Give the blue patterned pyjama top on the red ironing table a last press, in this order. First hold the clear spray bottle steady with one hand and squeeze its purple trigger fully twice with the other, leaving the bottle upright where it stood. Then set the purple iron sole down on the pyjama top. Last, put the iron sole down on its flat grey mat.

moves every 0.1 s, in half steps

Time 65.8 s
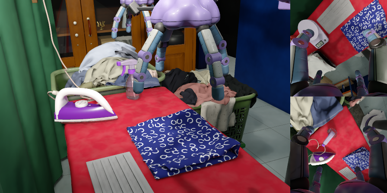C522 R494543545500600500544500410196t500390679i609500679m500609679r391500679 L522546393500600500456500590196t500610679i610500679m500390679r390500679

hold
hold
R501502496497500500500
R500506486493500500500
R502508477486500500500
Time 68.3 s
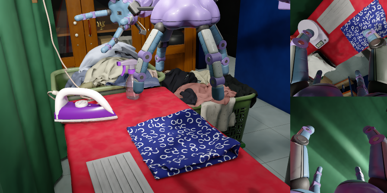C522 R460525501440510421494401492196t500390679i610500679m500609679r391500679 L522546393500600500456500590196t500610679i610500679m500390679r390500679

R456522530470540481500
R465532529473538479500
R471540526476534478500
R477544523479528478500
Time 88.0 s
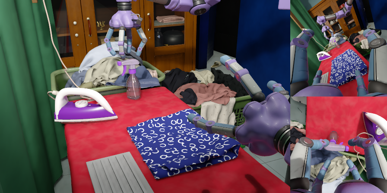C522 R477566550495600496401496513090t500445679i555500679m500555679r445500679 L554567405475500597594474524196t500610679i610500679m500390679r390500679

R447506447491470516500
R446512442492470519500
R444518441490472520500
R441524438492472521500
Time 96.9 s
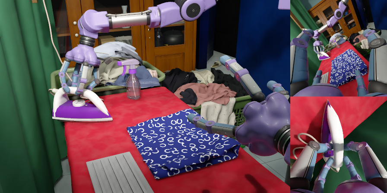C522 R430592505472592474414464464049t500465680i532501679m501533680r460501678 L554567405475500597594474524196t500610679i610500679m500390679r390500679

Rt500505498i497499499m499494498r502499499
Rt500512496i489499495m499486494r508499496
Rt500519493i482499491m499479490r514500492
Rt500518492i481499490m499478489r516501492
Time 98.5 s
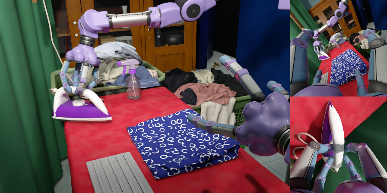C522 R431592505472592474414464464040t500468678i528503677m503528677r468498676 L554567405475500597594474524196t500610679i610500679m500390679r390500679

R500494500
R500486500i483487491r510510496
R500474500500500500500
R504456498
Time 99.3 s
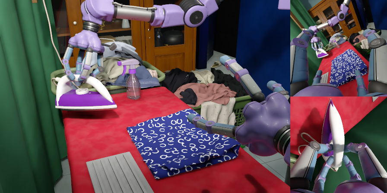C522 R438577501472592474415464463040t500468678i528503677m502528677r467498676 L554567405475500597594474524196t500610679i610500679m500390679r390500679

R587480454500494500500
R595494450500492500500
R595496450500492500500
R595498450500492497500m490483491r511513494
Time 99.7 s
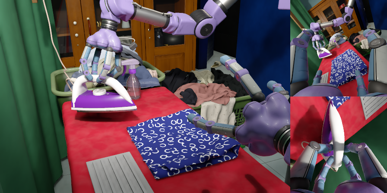C522 R458576491473592473417463459040t500468678i528503677m502528677r467498676 L554567405475500597594474524196t500610679i610500679m500390679r390500679

R596498448500492497500
R596498448500492497500
R596498448500492500500
R595498450500492500500
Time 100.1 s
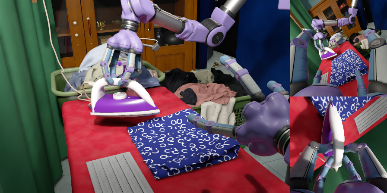C522 R478577480474592471419463454040t500468678i528503677m502528677r467498676 L554567405475500597594474524196t500610679i610500679m500390679r390500679

R595498450501492498500
R595498450500494497500t501515492i484486492m489483491r511513495
R596498448500494497500
R596498448500492500500
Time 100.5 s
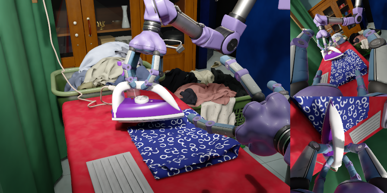C522 R498577470476593470421464451040t500468678i528503677m501528677r467498676 L554567405475500597594474524196t500610679i610500679m500390679r390500679

R596498448500492500500
R596500448501492498500
R595504450501494498500
R577520457500494500500
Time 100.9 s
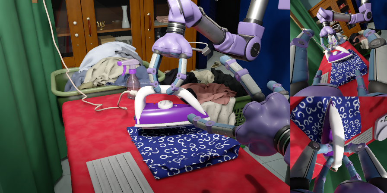C522 R515578461478593469423464447040t500468678i528503677m501528677r467498676 L554567405475500597594474524196t500610679i610500679m500390679r390500679

R558538470
R534546483
R519540491500498500500m488483491r512513494
R507528497
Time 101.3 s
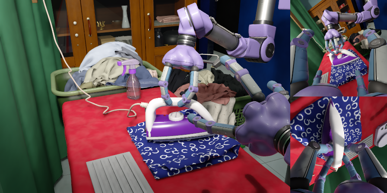C522 R524588456479593469424464445040t500468678i528503677m501528678r467498676 L554567405475500597594474524196t500610679i610500679m500390679r390500679

R500520500t500513494i487491494m494486493r511507496
R500508500t500505498i495496498m496495498r504504499
Rt500499500i501500500m500501500r499500500
Rt500497500i503499500m499503500r496500500
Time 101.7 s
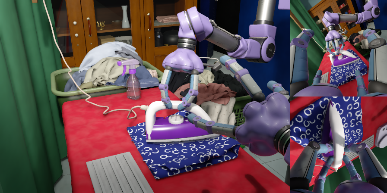C522 R524590456478593469425464445043t500467678i530504677m503529678r467497676 L554567405475500597594474524196t500610679i610500679m500390679r390500679

Rt500495500i504499500m499505500r494501501
Rt500493500i509497500m498511500r490502501
Rt500493500i511496501m498512500r493502502
Rt500496500i511496501m498508500r498502501
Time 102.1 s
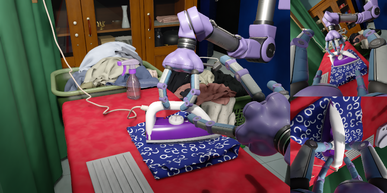C522 R524590456478592469425464445062t500459678i539501678m500540678r458499678 L554567405475500597594474524196t500610679i610500679m500390679r390500679

Rt500495501i509498501m499507501r496501502
R499502502499500494500t500493501i508500501m500508501r494501501
R497502500498498489500
R494500498497498483500t500496500m500504500r495500500
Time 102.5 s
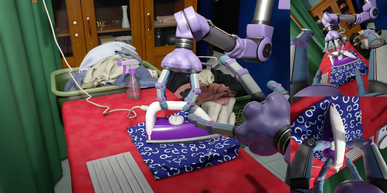C522 R524590456483593468423467445076t500452679i548500679m500548679r453500679 L554567405475500597594474524196t500610679i610500679m500390679r390500679

R493500500497496480500i501500500r498500500
R493500500498496479500
R493500500496496478500
R493500500497496480500
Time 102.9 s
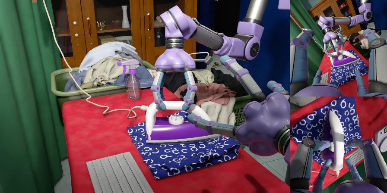C522 R523590456496594466421477444077t500451679i548500679m500548679r452500679 L554567405475500597594474524196t500610679i610500679m500390679r390500679

R494502501498498486500
hold
R500500500500500497500
hold
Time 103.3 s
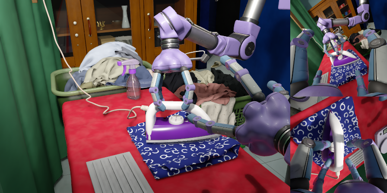C522 R523590456503594465420481443077t500451679i548500679m500548679r452500679 L554567405475500597594474524196t500610679i610500679m500390679r390500679

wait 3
R498502499
R498504499
hold
hold
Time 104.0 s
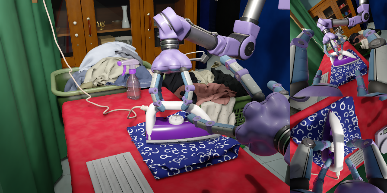C522 R522591456503594465420481443077t500451679i548500679m500548679r452500679 L554567405475500597594474524196t500610679i610500679m500390679r390500679

hold
R504498501t500506500i495500500m500495500r505500500
R508498499t500512500i489500500m500489500r511500500
Rt500513500i488500500m500488500r512500500
Rt500513500i487500500m500488500r512500500
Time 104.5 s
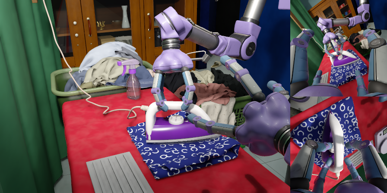C522 R523590456503594465420481443063t500460679i542500679m500542679r458500679 L554567405475500597594474524196t500610679i610500679m500390679r390500679

Rt500506500i494500500m500494500r505500500
Rt500501500i494500500m500495500r505500500
Rt500504498i494499497m500496498r504500498
Rt500511496i486499494m500488495r512500495
Rt500516493i480499490m500481491r519500491
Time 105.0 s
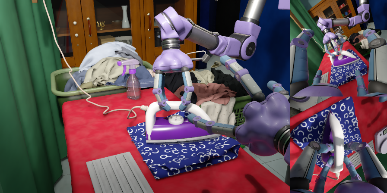C522 R523590456503594465420482443046t500467679i533501679m501533678r468499678 L554567405475500597594474524196t500610679i610500679m500390679r390500679

Rt500517492i478498489m499480490r519501490
Ri479495490m497482492r516503492
Ri480492491m495485493
Ri481491491r514505493
Ri481490491r514506493
hold
Ri481488490m494485493r514507493
R502494501
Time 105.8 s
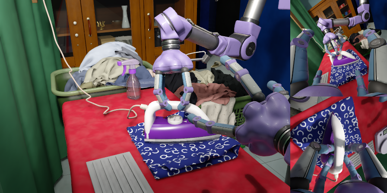C522 R523591455503594465420482443039t500471678i531505677m503529677r472497676 L554567405475500597594474524196t500610679i610500679m500390679r390500679

hold
R499494502i481486490m493486493r514508493
hold
hold
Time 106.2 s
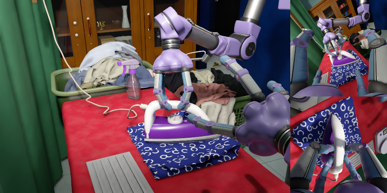C522 R523590456503594465420482443039t500471678i531504677m502529677r472497676 L554567405475500597594474524196t500610679i610500679m500390679r390500679

Ri481484490m492486493r514510493
R500490500
R500480500
R498464496500502500500
R495452494500504500500
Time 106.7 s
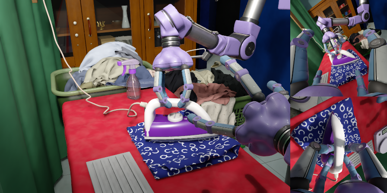C522 R523587456503594465419482444039t500470678i530504677m502529677r472497677 L554567405475500597594474524196t500610679i610500679m500390679r390500679

R484442481499510502500m491486493r515511492
R470448466500518500500
R457462450500526500500r515512492
R450484440500532500500
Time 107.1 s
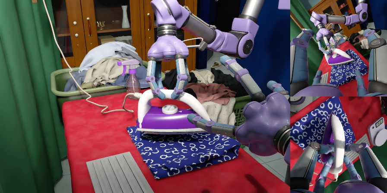C522 R519579450500594465414482452039t500470678i530504677m502529677r472497677 L554567405475500597594474524196t500610679i610500679m500390679r390500679

R448494438500534503500
R446498437500534503500t501514493m490486493r515513492
R446498437499536504500
R446496437499536504500
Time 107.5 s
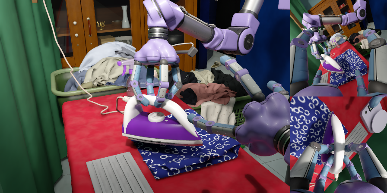C522 R506579435491594467404483477039t500471678i530504677m502529677r472498677 L554567405475500597594474524196t500610679i610500679m500390679r390500679

R448496438499536504500
R448496438498536503500
R448498438498534503500
R446496437499534504500t501514493m489486493r515514492
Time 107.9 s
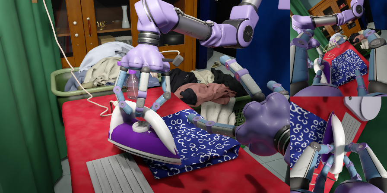C522 R494579422483594470402483502039t500471678i530504677m502529677r472498677 L554567405475500597594474524196t500610679i610500679m500390679r390500679

R446498437500534503500
R446500437500534503500
R452508444499532504500
R462520453499526504500
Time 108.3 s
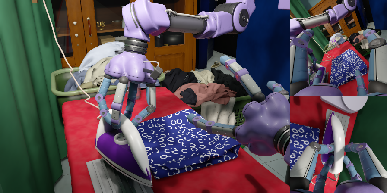C522 R483581409476594476405482525039t500471678i530504677m502529677r471498677 L554567405475500597594474524196t500610679i610500679m500390679r390500679

R473532466499518504500t501514493m488485493
R484536481498510503500
R493534493499504502500
R496524499
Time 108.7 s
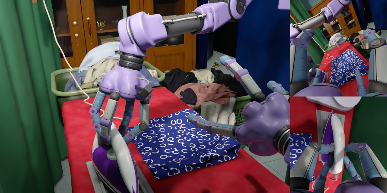C522 R479589405473594478408482534039t500471678i530504677m502529677r471498677 L554567405475500597594474524196t500610679i610500679m500390679r390500679

R496510499
Rt501514493m487486493
hold
R499504504
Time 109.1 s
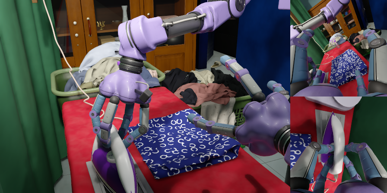C522 R479590404473594477408481534039t500470678i530504677m501528677r472498677 L554567405475500597594474524196t500610679i610500679m500390679r390500679

hold
R500496500
hold
hold
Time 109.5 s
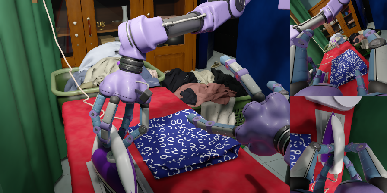C522 R479590404473594478408481534039t500470678i530504677m501529677r471498677 L554567405475500597594474524196t500610679i610500679m500390679r390500679

hold
R499500502t501511495i485493493m496489495r512505494
Rt500504498i495496498m497496498r504504498
Rt500499500i501500500m500501500r499500500
Rt500497500i503499500m499504500r497501500
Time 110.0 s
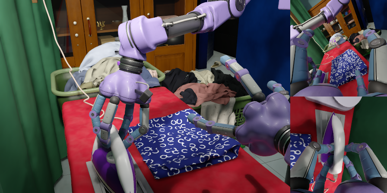C522 R479590404473594478408481534040t500469678i531505678m502529677r471496677 L554567405475500597594474524196t500610679i610500679m500390679r390500679

Rt500496500i505499500m499506500r495502500
R500500500t500489499i511497500m499513501r488504500
Rt500488500i511497501m499510502r487505501
Rt500492500i507497501m499507502r488504501
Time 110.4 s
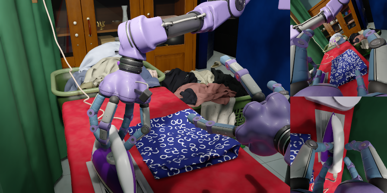C522 R479590404473594478408481534062t500458678i541502678m501539678r460499678 L554567405475500597594474524196t500610679i610500679m500390679r390500679

R502500501t500494501i506498501m499507501r491501501
R502496504t500485500i516499500m500518500r484500500
R504490508t500474500i528499500m500529500r475499500
R509474509t500474500i527500500m500528500r475499500
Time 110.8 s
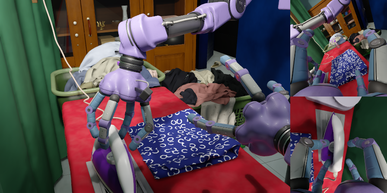C522 R479589405473594478408481534095t500441679i556500679m500556679r442500679 L554567405475500597594474524196t500610679i610500679m500390679r390500679

R511456508t500484500
R515438510r492500500
R517428514i503500500
R518422516
